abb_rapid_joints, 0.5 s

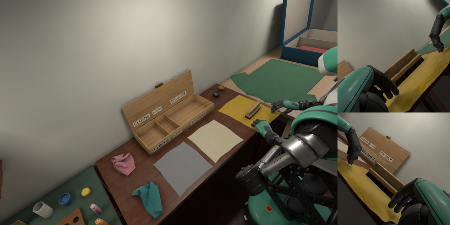R joints 65 90 -121 131 -92 -39 144, 346 -194 809, 54 35 -76, 64 42 65, 24, tips 15 26 125, 21 65 126, 4 64 125, -12 65 122, -28 90 109. L joints 38 53 -94 132 -54 -55 95, 347 1 810, 55 -33 -76, -66 39 -64, 42, tips 15 -10 125, 21 -66 125, 4 -68 125, -13 -64 122, -28 -66 109. Torso joints 236. Base. Camera 17 835 1692, 66 -39 -65, -61 -78 -15
T_ROB_R: MoveAbsJ [65.1,90.1,-120.6,131.4,-92.3,-39.2,143.9], vmax, fine, tool0;
T_ROB_R: g_MoveTo 23.8;
T_ROB_R: Set_thumb [15.4,25.8,124.7];
T_ROB_R: Set_index [20.5,65.1,125.5];
T_ROB_R: Set_middle [4.3,64.1,125.3];
T_ROB_R: Set_ring [-12.4,64.9,121.8];
T_ROB_R: Set_little [-27.7,90.1,108.9];
T_ROB_L: MoveAbsJ [37.9,52.6,-93.8,131.8,-54.1,-55.0,94.6], vmax, fine, tool0;
T_ROB_L: g_MoveTo 41.9;
T_ROB_L: Set_thumb [15.2,-9.8,124.6];
T_ROB_L: Set_index [20.8,-65.9,125.2];
T_ROB_L: Set_middle [4.0,-67.5,125.0];
T_ROB_L: Set_ring [-12.6,-64.3,121.8];
T_ROB_L: Set_little [-28.0,-66.3,109.2];
Set_torso [235.8];
Set_base [0.0,0.0,0.0];

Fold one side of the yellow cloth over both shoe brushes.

T_ROB_R: MoveAbsJ [64.9,91.9,-120.5,132.5,-93.8,-38.7,144.7], vmax, fine, tool0;
T_ROB_R: g_MoveTo 6.5;
T_ROB_R: Set_thumb [14.5,35.2,124.8];
T_ROB_R: Set_index [21.5,55.3,125.6];
T_ROB_R: Set_middle [4.3,55.1,125.4];
T_ROB_R: Set_ring [-12.4,56.4,121.9];
T_ROB_R: Set_little [-27.6,90.3,109.0];
T_ROB_L: MoveAbsJ [38.9,53.5,-95.1,133.1,-54.0,-55.8,94.8], vmax, fine, tool0;
T_ROB_L: g_MoveTo 18.1;
T_ROB_L: Set_thumb [15.3,-24.1,124.6];
T_ROB_L: Set_index [20.8,-57.1,125.4];
T_ROB_L: Set_middle [4.0,-58.2,125.4];
T_ROB_L: Set_ring [-12.6,-55.6,121.9];
T_ROB_L: Set_little [-27.4,-57.7,109.3];
Set_base [0.0,-0.1,0.0];
